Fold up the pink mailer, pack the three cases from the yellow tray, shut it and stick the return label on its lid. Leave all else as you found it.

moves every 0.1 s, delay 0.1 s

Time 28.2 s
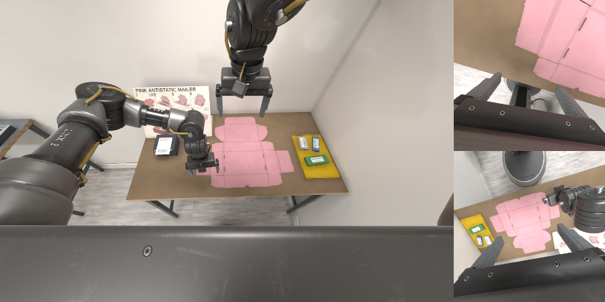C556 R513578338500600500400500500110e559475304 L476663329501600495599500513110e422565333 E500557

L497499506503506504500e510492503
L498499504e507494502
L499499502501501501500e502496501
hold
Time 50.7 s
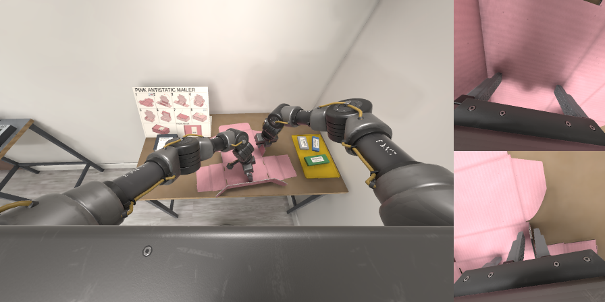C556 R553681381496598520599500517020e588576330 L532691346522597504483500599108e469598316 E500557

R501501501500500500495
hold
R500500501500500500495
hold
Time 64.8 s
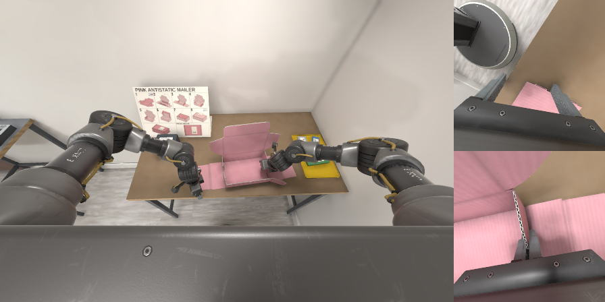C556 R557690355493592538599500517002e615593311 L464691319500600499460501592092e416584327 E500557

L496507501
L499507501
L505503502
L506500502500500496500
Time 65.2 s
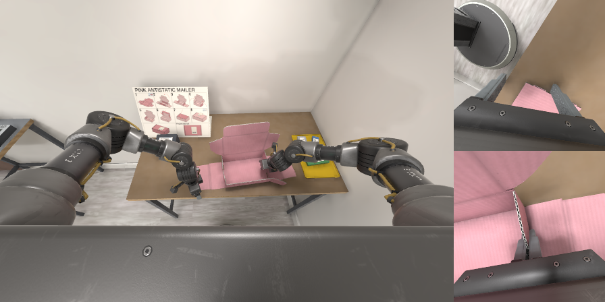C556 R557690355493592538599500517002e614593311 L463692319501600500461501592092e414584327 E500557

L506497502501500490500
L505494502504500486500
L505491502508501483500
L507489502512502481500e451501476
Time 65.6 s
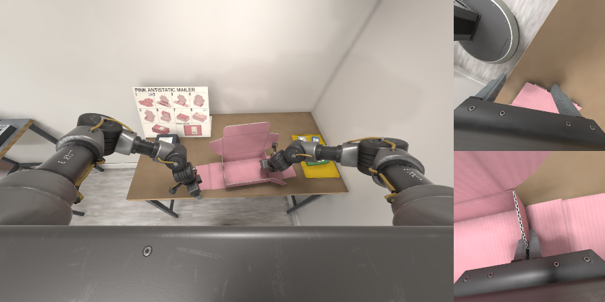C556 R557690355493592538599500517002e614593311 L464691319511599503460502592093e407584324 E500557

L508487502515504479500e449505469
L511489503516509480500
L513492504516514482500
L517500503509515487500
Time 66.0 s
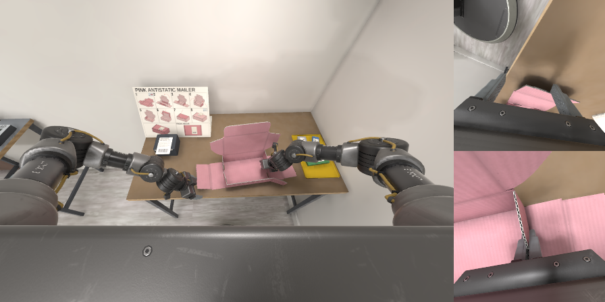C556 R558690355493592538599500517002e615593311 L466687319537591520465494593093e387586313 E500557

L522508500500514491500
L526513498493512495500
L526514496490510497500
L520512498491507499500
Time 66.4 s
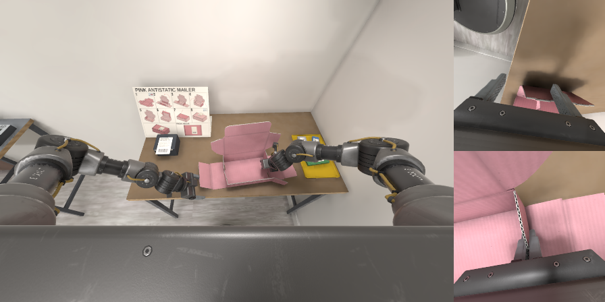C556 R558690355494592538599500516003e615593311 L472688319552584516480493598092e386590310 E500557

hold
L500501501
hold
hold
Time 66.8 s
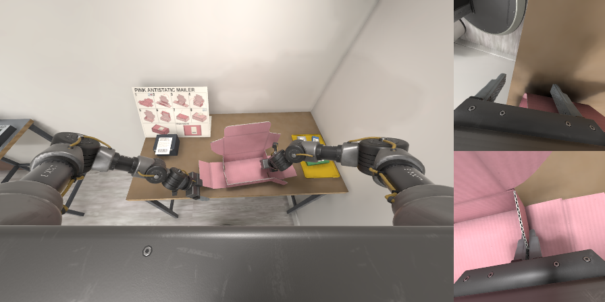C556 R557690355494592538599500516003e614593311 L477691318554584507486501599092e391591313 E500557

hold
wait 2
L499501501
hold
hold
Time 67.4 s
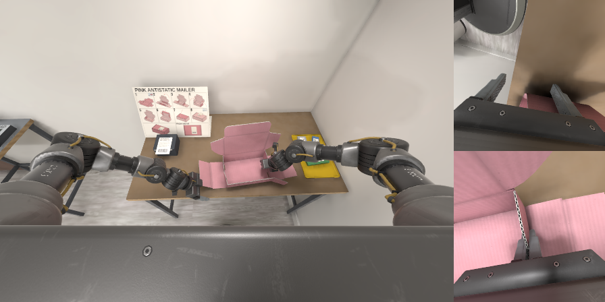C556 R558690355494592538599500516002e614593311 L477691318554584507487501599092e391591313 E500557

hold
L504499501499499503500
L508496501499499506500e515493513
L510490501499499507500
L509486502499500507500
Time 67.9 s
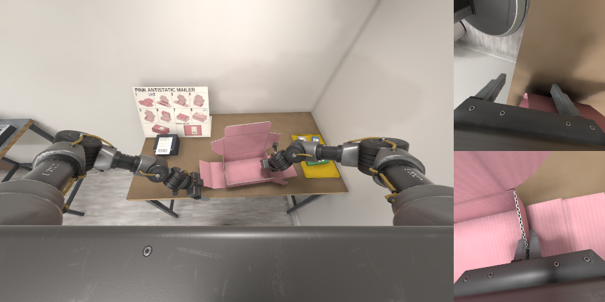C556 R558690355494592538599500516002e615593311 L478690318551586507486501599092e394590315 E500557

L511482503499500506500
L513480504499500505500
L516479504501499505500
L518480505503498506497
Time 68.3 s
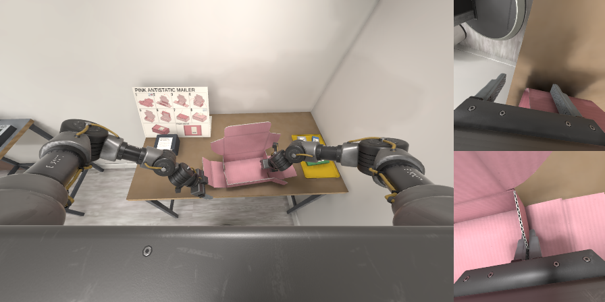C556 R558691355494592538599500516002e614593311 L482683319544590506485501599092e399585321 E500557

L520484505507496508500
L522488505511493508500e543495517
L524491505513490508500e553499515
L524494506513488509497e565502512
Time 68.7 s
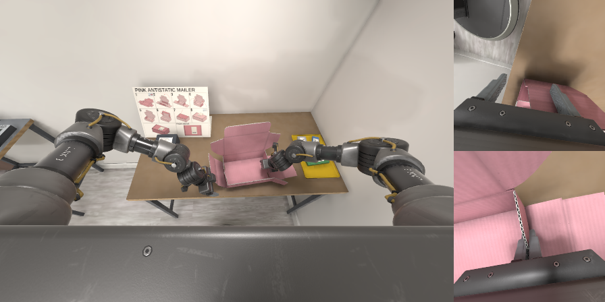C556 R558690355494592538599500516002e614593311 L489676320534593517479490597089e412581327 E500557

L524497507513486511500e579508506
L522500509512485513486e587510499
L516500510509488512500e574505495
L509498511505492510483e553496496
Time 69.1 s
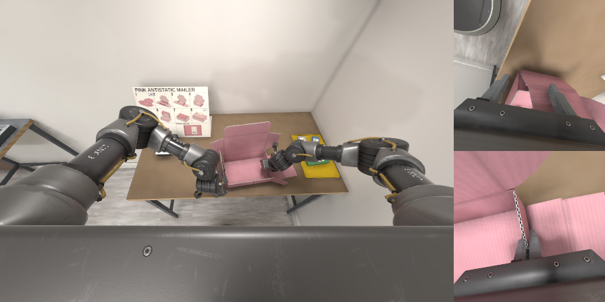C556 R558690355494592538599500516002e614593311 L498675322516591537465470589073e440583330 E500557

L501497511502495508500e533490499
L499497510500498506500e521487501
L504499508498500505500e520485501
L510502506495501506500e519489500
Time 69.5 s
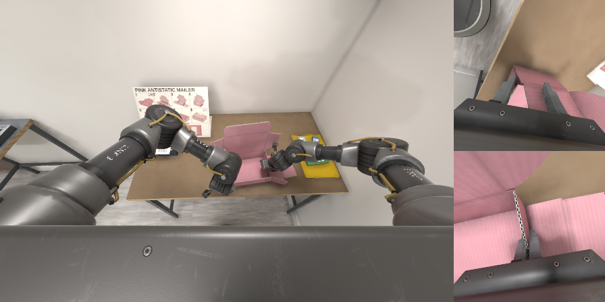C556 R558691355494592538599500516002e614593311 L500673326502591542462462584056e455581329 E500557

L509507504491501507500e514495498
L507510501488501507518
L505510497489504505500
L503510493492509504500
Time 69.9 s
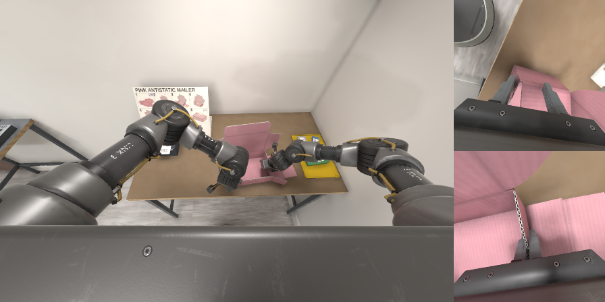C556 R558691355494592538599500516002e614593311 L502674327494594533466467588057e461577330 E500557

L498508493494519502500
L493506500497528501500
L490505503498534500500
L490505503498535500496e470489510
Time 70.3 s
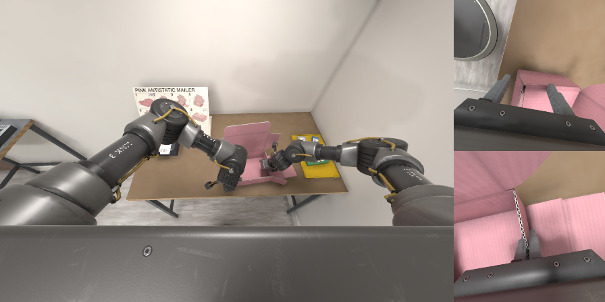C556 R557691355494592538599500516002e614593311 L501675325497596529489471595075e458576330 E500557

L491504504497536500500e465492508
L493504505497536501490e462499505
L494504506498535501500e463501503
L494504506498535500490e462502501
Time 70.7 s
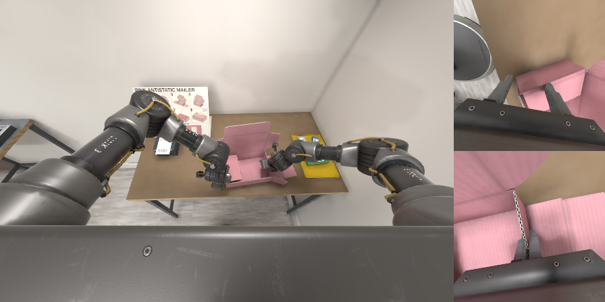C556 R557691355494592538599500516002e614593311 L498675327510596527535471589066e445573333 E500557

L496504508499535499500e466500500
L498504506499535499487e469501499
L501504507501535498500e474501498
L503505506501536496488e474507495
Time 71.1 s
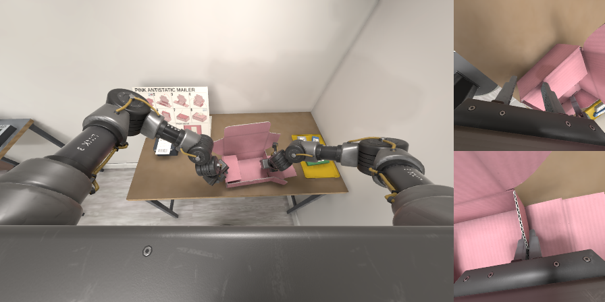C556 R557690355494592538599500516002e614593311 L496675329522595521568470567051e431572334 E500557

L504504507501535495500e479504496
L503505505501533496500
L502505504501522498500
hold
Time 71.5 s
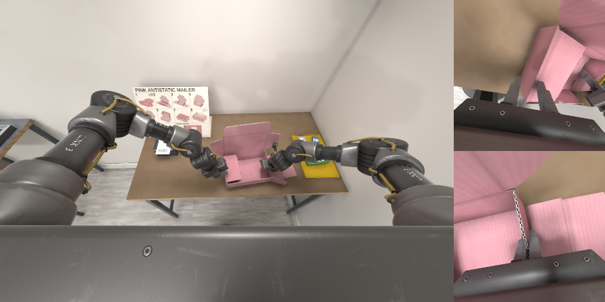C556 R558691355494592538599500516002e614593311 L498674333536593508590463521033e423572333 E500557

hold
hold
hold
hold
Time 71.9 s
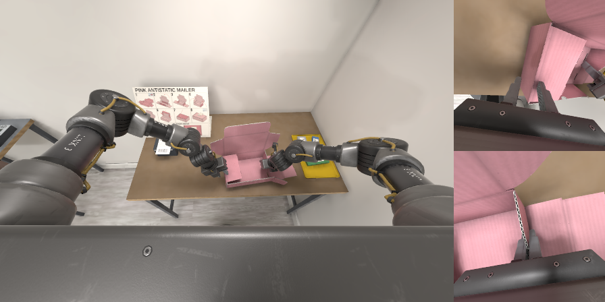C556 R557691355494592538599500516002e614593311 L498675333537593506591462514033e422572333 E500557

L504505501499500503497
L507506501498500507500
L510508501498500511500
L511509502497500514504
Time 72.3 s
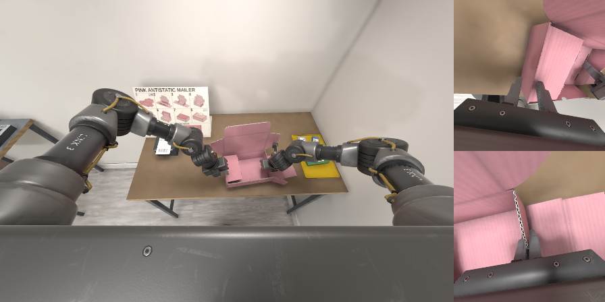C556 R558691355494592538599500516002e615593311 L499675333534594505593466514030e426571334 E500557

L512510502497500517500
L512514502497500517504
L514522502497500513500e544516493
L515531502498500508500e530530489
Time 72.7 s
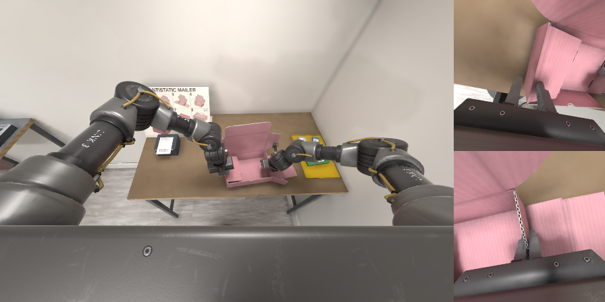C556 R559691356494592538599499516002e615593312 L500674334515599503598485515030e444567336 E500557

R502504504499500500500 L502503504499500500500 B500500500
L497501503499500502495
L497500503500500501500
L498503500
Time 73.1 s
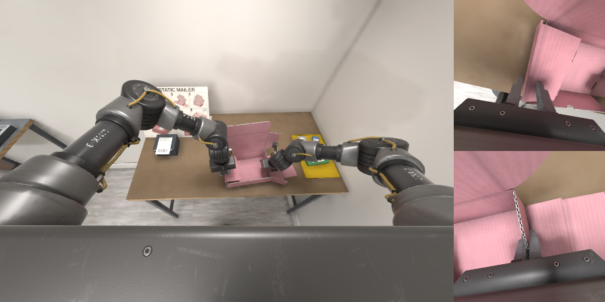C556 R557690355494592538599500516002e614592311 L500674333509600501598491515028e445566335 E500557

hold
R500504501500500500500
L499504500500500500504
R500505500 L500504500501500495500
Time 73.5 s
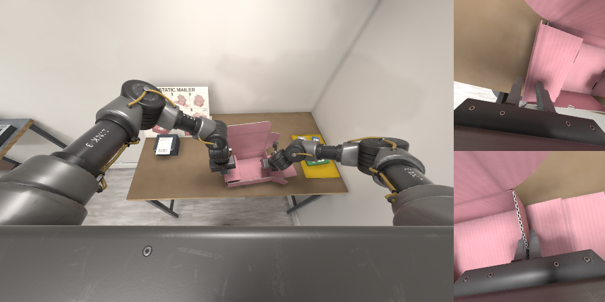C556 R558691355494592538599500516002e614592311 L500674333509600501598491515027e445566335 E500557

R500507501 L502504501502500487509
R500509501 L502504501502500482500
R500511501 L502504501502499481504
R500512501 L502503501502499481500
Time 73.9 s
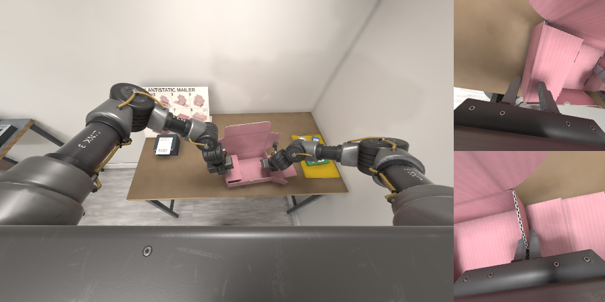C556 R558691356494592538599500516002e614593311 L500674334523597504596477514036e435569335 E500557

L504502502502500482500
L504502502502500488500
L506502503
L508502503500500500500
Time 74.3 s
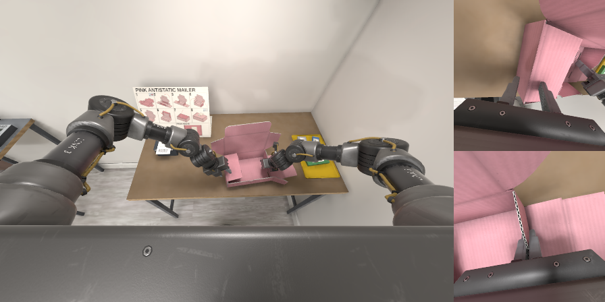C556 R558691356494592538599500516002e615593311 L501674334544589507588455514040e420575331 E500557

L509502503499500502500
L506504502498500507500e521494505
L503505502498500512500e532490507
L502505502497500515500e540489507
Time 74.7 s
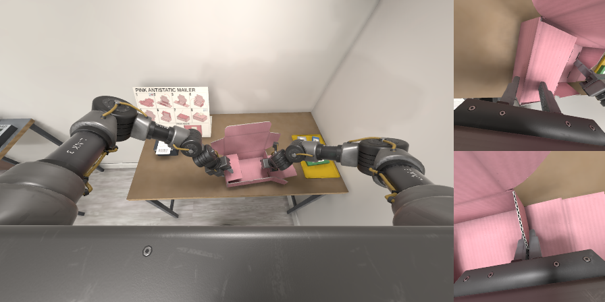C556 R558691356494592538599500516002e614593311 L504675334542591507590458514040e424575332 E500557

L502505502497500516500e542490505
L501506503497500517500e545491503
L500507503497500517500
L500507502498499516500
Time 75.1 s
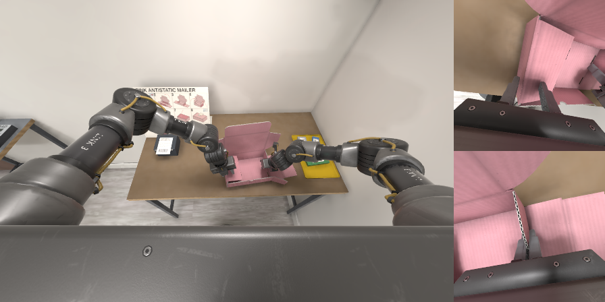C556 R558691356494592538599500516002e614593311 L504676334525597504596475515040e440571334 E500557

L500507502498499514500
L500506502498500510500
L499505502499500507500e516505496
L499504502499500504500e507506497
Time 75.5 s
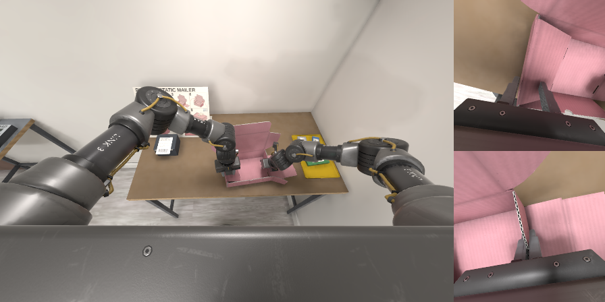C556 R558691356494592538599500516002e614593311 L504677335504600501599496516040e453570333 E500557

Le502507498
hold
L500503502500500501500
hold
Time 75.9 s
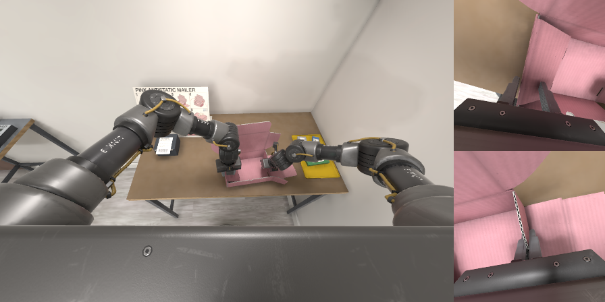C556 R558691356494592538599500516002e614593311 L504678335501600500599499516040e455572333 E500557

hold
L498510502500500499494
L496518502500500498491
L495524501
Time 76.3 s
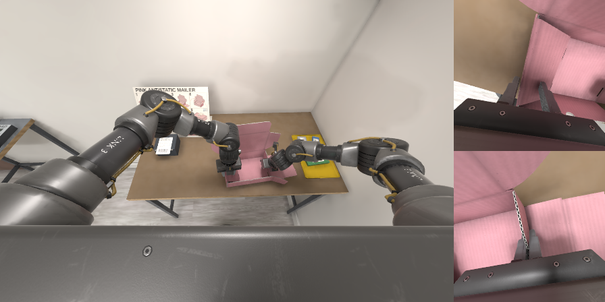C556 R558691356494592538599500516002e614593311 L504678335501600501599499516040e455572332 E500557

L495525501
L497525502499500501500e502521492
L498523502499500503500e505523490
L498515501e502518492
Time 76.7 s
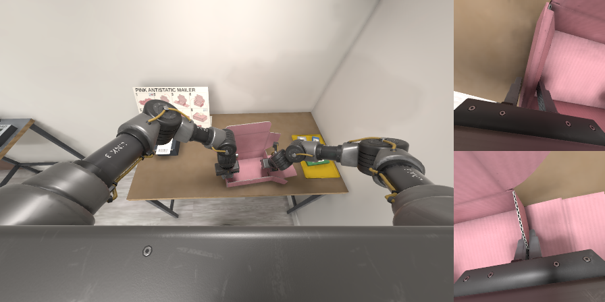C556 R558691356494592538599500516002e614593311 L503687334502600501599498516032e454579330 E500557

L497509501500500501484e499508497
L493505501e496502500
L490503500499500501468e493500501
L489503500
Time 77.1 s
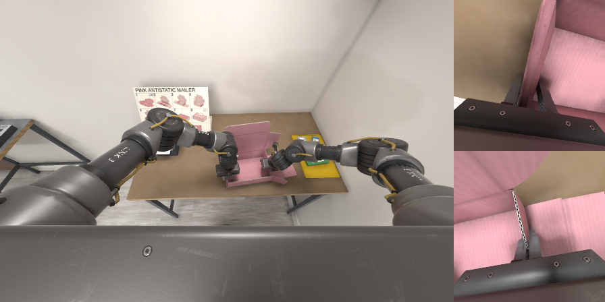C556 R558691356494592538599500516002e614593311 L503690335501600501599498516029e454583329 E500557

hold
hold
hold
L499506502500500500497
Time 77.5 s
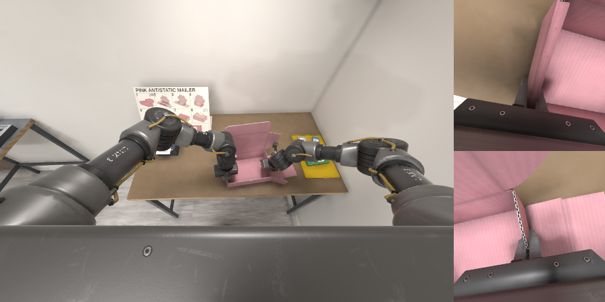C556 R558691356494592538599500516002e614593311 L501690334500600500599500516009e453583329 E500557

L499508502
L499511502
L499513502500500500506
hold
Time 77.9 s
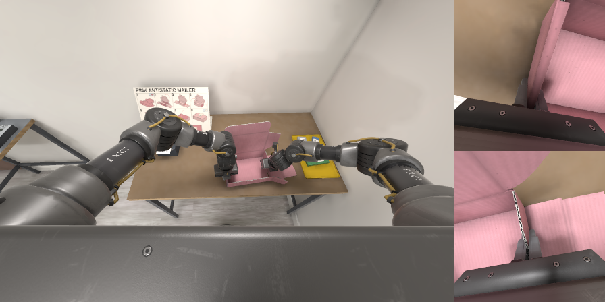C556 R558691356494592538599500516002e614593312 L501690335500600500599500516009e454583329 E500557

hold
hold
R501508501499500500511 L499505501499500500490
R501504501499500500528 L499504501
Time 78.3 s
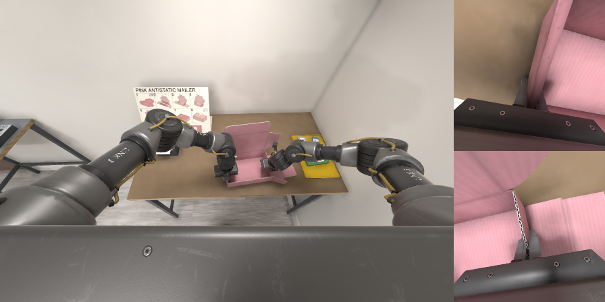C556 R558691356494592538599500516002e614593311 L501692335500600501599500516009e454584329 E500557

L499503501
R502504501500500499500
hold
R503500501500500500505
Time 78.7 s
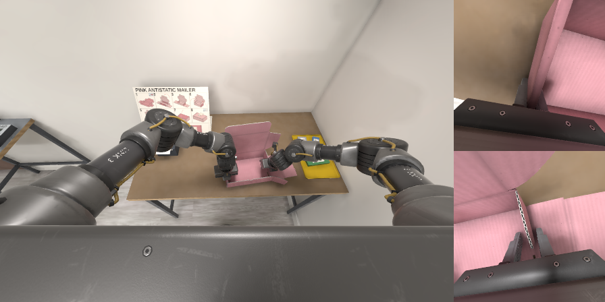C556 R558691355494592538599500516030e614593311 L501691334500600501599500516009e453584328 E500557

R503482501
R500460502500500500504
R499446502 L499503501
R498448499500502500507 L497503501
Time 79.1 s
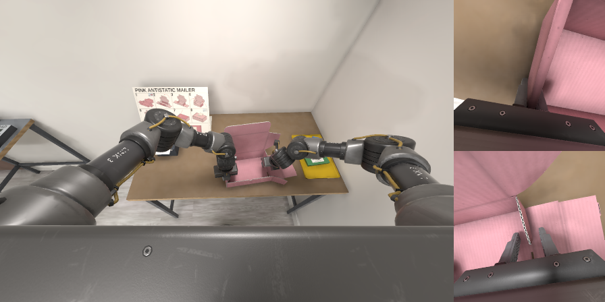C556 R558683355494592538599500516039e616589311 L501691333500600501599500516009e453584328 E500557

R493467492497512502500 L487503504499499500500
R487487485494523504507 L475503507
R483499481492529504500e472505516 L468503508499498500500
R482500479492531504507e470504516 L466503507
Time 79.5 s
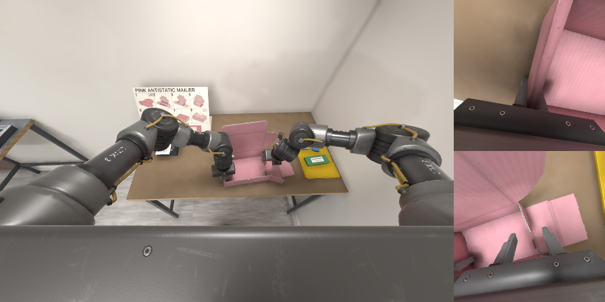C556 R555669352496594535600504501053e615583315 L496691335500600501599500516009e448584329 E500557

R482500478493532504500e470496519 L467503507499498500500
R483500478493532505508e471487521 L467503507499498500500
R485500478492531505500e471480522 L468503507499498500500
R487500478492531505507e474479519 L469503506499498501500
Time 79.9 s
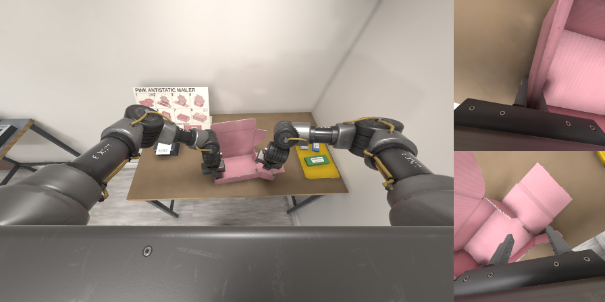C556 R550669344503596527592508463066e604582322 L486692337500600501598500518009e438582330 E500557

R496500474492531504500e486478514 L479505504
R507500469492532505507e501486504 L490507501499499502500
R514500467492532505500e512489499 L497508499
R515501468492531505505e518497494
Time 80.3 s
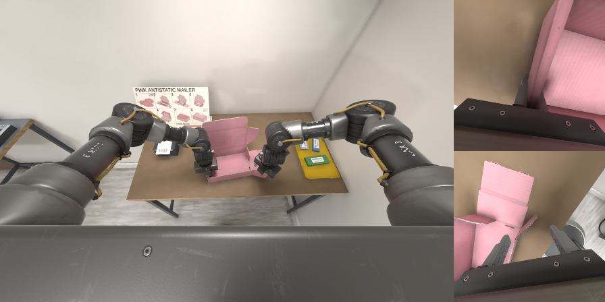C556 R548669332505599513563507422082e599574327 L477691340500600501598500520009e432581330 E500557

R512505474493527504500e518503492
R508509479494522504500e517508490 L498508499
R505508486496515502500e513508492
R503505492497509502500e508505494
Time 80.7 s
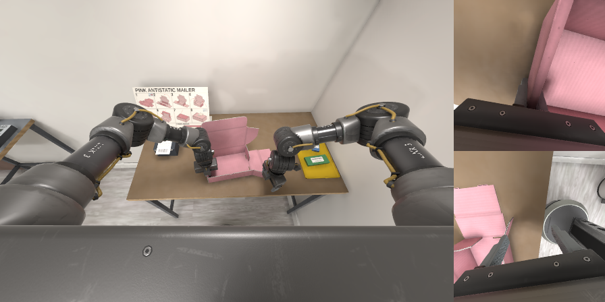C556 R552671321502600503529502404087e605574324 L476691340499600500598501520009e432581330 E500557

R502503497498504501500
R501502499
hold
R499501501500500500500
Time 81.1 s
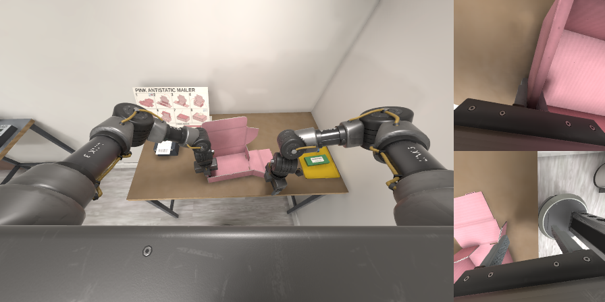C556 R553672318500600500520500402087e608576323 L476691340499600500598501520009e432581331 E500557

R500501501
hold
R500500501
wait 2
R499499501
hold
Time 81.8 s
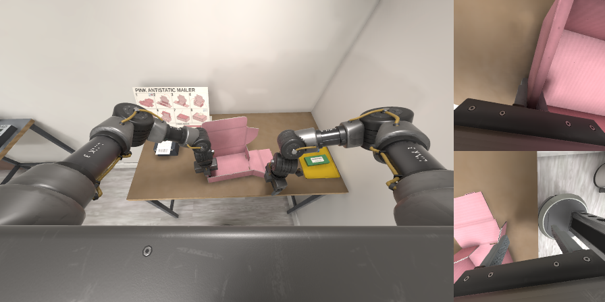C556 R553672318500600500520500402087e608576323 L476691340499600500598501520009e432581331 E500557

hold
hold
R500518501
R500536500
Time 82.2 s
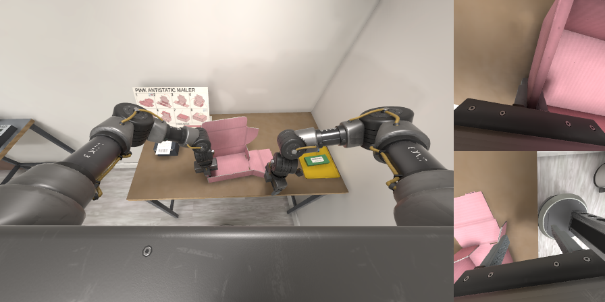C556 R553672318500600500520500402087e608576323 L476691340499600500598501520009e432581331 E500557

R501545498500501500500
R500542501
R497527514
R494510528500500500500
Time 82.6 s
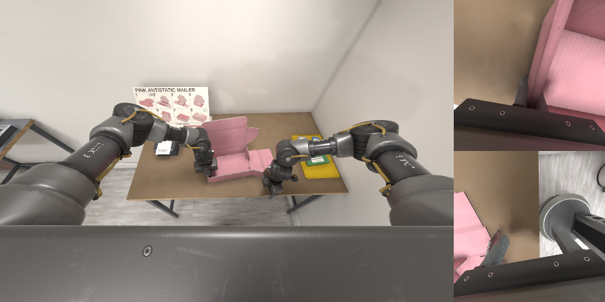C556 R553687318500600500519500402087e606586319 L476691340499600500598501520009e432581330 E500557

R492500536e485493511
R491500536e483492512
R486500534
R480500530
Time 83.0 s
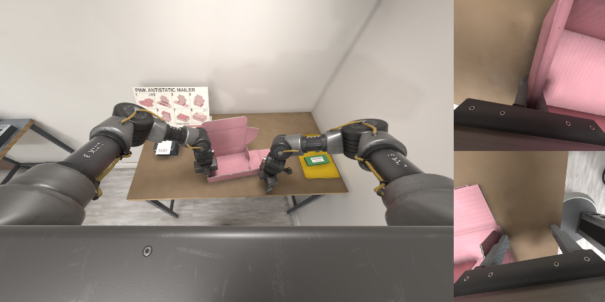C556 R551690330500600500519500402087e601586322 L476691340499600500598501520009e432581331 E500557

R473500522
R468500513500500500490
R468500507
R471501504500500500465
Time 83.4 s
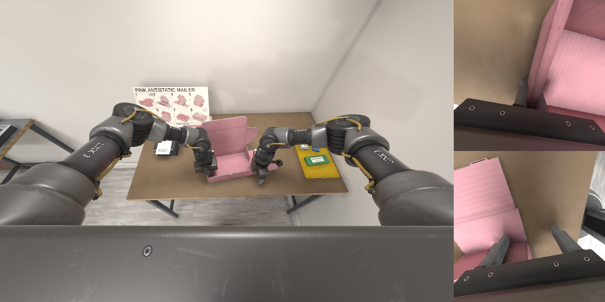C556 R541690339500600500519500402087e589586326 L476691340499600500598501520009e432581331 E500557

R476501503
R480501503500500500460
R483500503500500500472
R485500501500500500474
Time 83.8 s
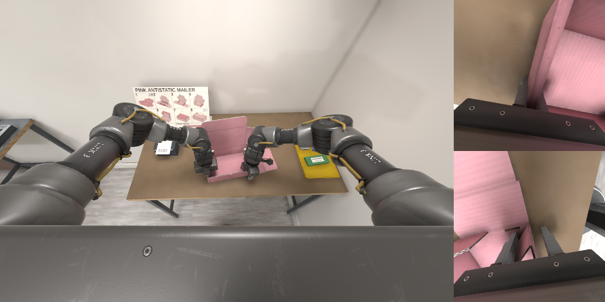C556 R531690340500600500519500402041e580587327 L476691340499600500598501520009e432581331 E500557

R489500499
R491500498
R495501498
hold
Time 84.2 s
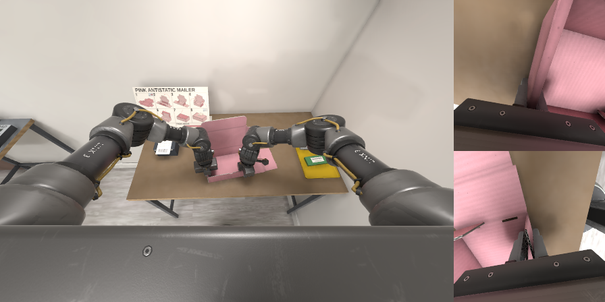C556 R526689340500600500519500402015e576588327 L476691340499600500598501520009e432581331 E500557

hold
R501501501500500500518
R505501505
R511500509500500500528
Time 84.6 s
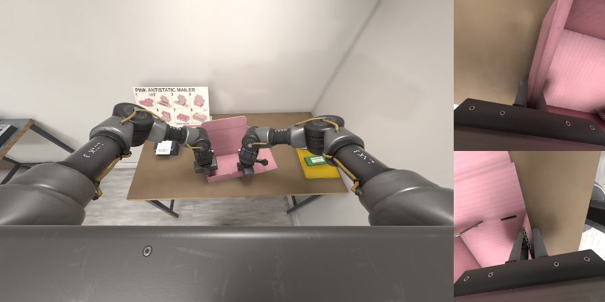C556 R526690340500600500519500402015e576588327 L476691340499600500598501520009e432581331 E500557

R516500511
R519500510500500500516
R522501508e516494500
R525500506500500500496e518493500
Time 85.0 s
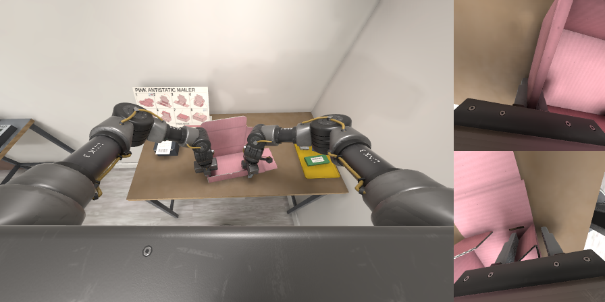C556 R533690343500600500519500402048e580587327 L476691340499600500598501520009e432581331 E500557

R528497502
R531493500499500500526
R536492504
R539492510499500500540
